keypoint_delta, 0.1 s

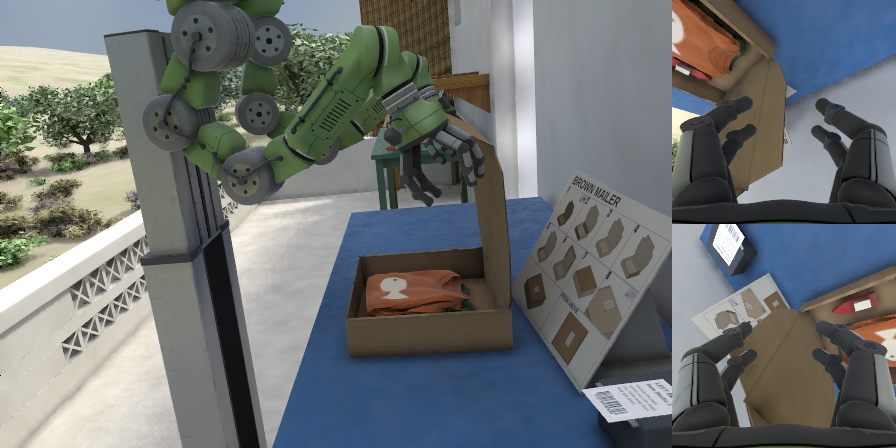R 169 212 939, 42 90 -10, -73 41 54, 69, tips 18 -43 147, 18 43 146, -18 43 146, -18 -43 147. L 276 241 1419, 35 83 -44, 78 0 63, 70, tips 18 43 147, 18 -43 146, -18 -42 146, -18 43 147. Base. Camera 544, -3 26 96, 99 12 0

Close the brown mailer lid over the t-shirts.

R515504485481516510484499510t500500500i500500500m500500500r500500500 L503501496505500507499501500t500500500i500500500m500499500r500501500
